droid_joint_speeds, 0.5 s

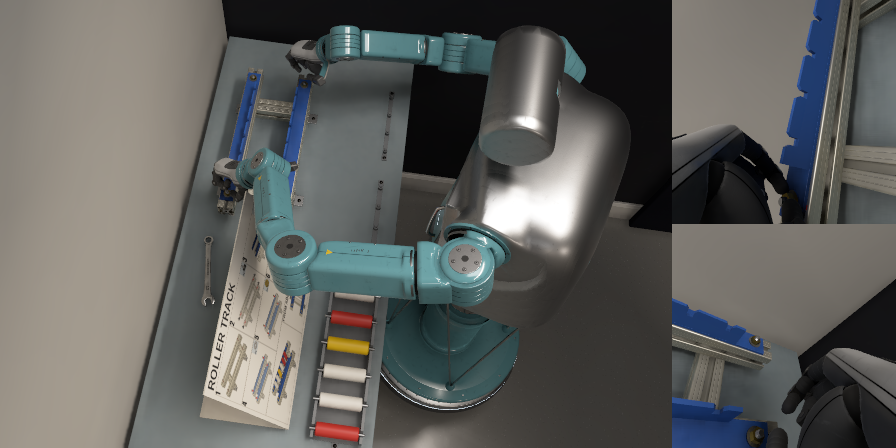R joints 47 25 -39 90 15 -84 49, 593 -214 898, 0 0 -100, 97 -26 0, 8, tips 17 30 106, 18 64 108, 7 43 74. L joints 84 23 -105 77 38 -57 56, 615 145 861, 9 30 -95, -96 28 0, 3, tips 20 -33 107, 19 -58 108, 6 -44 66. Torso joints 328. Base. Camera 110 751 2365, 15 -39 -91, -90 -43 4

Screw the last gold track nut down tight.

[0.00, 0.00, 0.00, 0.00, 0.00, 0.00, 0.00, 0.92, 0.000, 0.000, 0.000, 0.000, 0.000, 0.000, 0.000, 0.000, 0.000, -0.01, 0.00, 0.03, -0.01, 0.01, -0.02, 0.03, 0.93, 0.004, 0.026, 0.010, -0.005, -0.024, 0.011, 0.000, 0.000, 0.000, 0.000, 0.000, 0.000, 0.000]
